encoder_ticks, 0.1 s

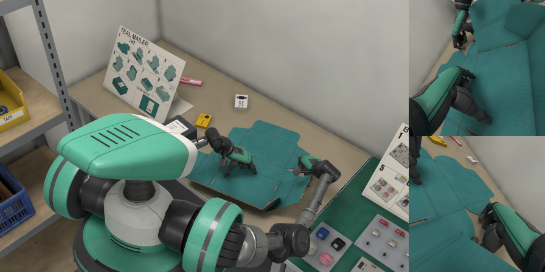R joints 48 28 -19 53 66 -58 -43, 659 -289 1, 8 14 -99, 84 52 15, 28, tips 15 17 107, 16 76 108, 6 43 74, -10 40 66, -21 39 60. L joints 52 7 -51 72 45 -62 -13, 556 -79 13, 2 0 -100, -55 83 -1, 70, tips 15 12 123, 15 -102 125, 6 -43 75, -10 -40 67, -22 -39 59. Torso joints 252. Base. Camera -481 -426 1269, 64 31 -70, 44 -90 0
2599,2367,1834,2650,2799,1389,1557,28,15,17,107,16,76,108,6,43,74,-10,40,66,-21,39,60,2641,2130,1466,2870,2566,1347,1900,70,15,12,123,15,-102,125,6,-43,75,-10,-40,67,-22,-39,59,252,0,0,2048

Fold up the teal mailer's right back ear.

2613,2346,1890,2567,2892,1377,1479,28,18,17,107,16,76,107,6,43,74,-10,41,66,-20,39,60,2634,2127,1464,2850,2570,1362,1886,55,16,-6,127,17,-89,127,6,-43,74,-10,-40,66,-21,-39,60,251,0,0,2048
